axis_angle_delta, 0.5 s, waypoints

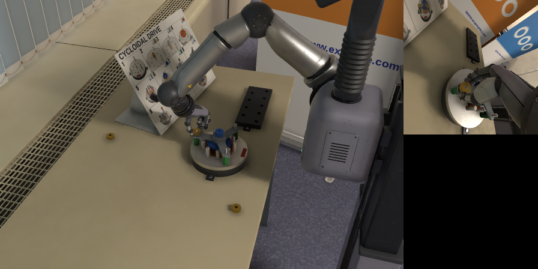R 446 -99 93, -1 0 -100, -56 -83 1, 22, tips 13 21 105, 21 56 105, 5 55 105, -9 36 47. Base. Camera 126 922 903, 23 -76 -61, -96 -28 0

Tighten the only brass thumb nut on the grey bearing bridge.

position: 0.1 0.0 0.1; rotation: 0.00 0.00 1.00 62.1; gripper: 3.5; thumb: 0.0 -0.7 0.0; index: 0.0 0.7 0.0; middle: 0.0 0.8 0.0; ring: 0.0 -0.1 0.4
base: 0.0 0.0 0.0
